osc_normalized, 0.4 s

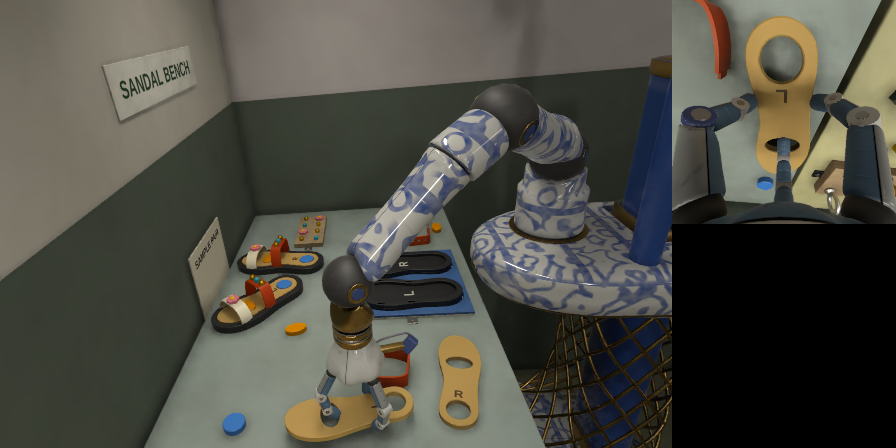R 489 366 39, 0 0 -100, 31 95 0, 66, tips 0 -42 146, 35 21 147, -35 20 146. Base. Camera 453 885 638, 8 -89 -44, -100 -4 -9

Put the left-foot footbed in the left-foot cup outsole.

[-0.096, -0.505, 0.138, 0.007, -0.006, -0.067, 0.28, 0.000, 0.000, 0.000, 0.000, 0.000, 0.000, 0.000, 0.000, 0.000, 0.000, 0.000, 0.000]
